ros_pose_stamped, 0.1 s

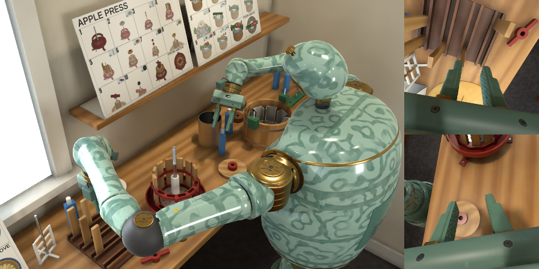R 442 -86 184, -17 64 -75, 96 27 1, 41. L 449 441 183, 0 -1 -100, -99 -10 0, 28. Base. Camera -287 916 1057, 51 -63 -59, -77 -63 1
right_pose: {position: {x: 0.4417, y: -0.0857, z: 0.1845}, orientation: {x: -0.566, y: -0.746, z: -0.215, w: 0.278}}
right_gripper: {position: 0.0405}
left_pose: {position: {x: 0.4489, y: 0.4406, z: 0.1825}, orientation: {x: 0.743, y: -0.669, z: 0.004, w: 0.005}}
left_gripper: {position: 0.0279}
base: {forward: 0.0000, left: 0.0000, turn_left: 0.000}

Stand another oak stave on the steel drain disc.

right_pose: {position: {x: 0.4417, y: -0.0860, z: 0.1844}, orientation: {x: -0.566, y: -0.746, z: -0.215, w: 0.278}}
left_pose: {position: {x: 0.4606, y: 0.4679, z: 0.1670}, orientation: {x: 0.713, y: -0.701, z: 0.000, w: 0.000}}
base: {forward: 0.0000, left: 0.0001, turn_left: 0.000}
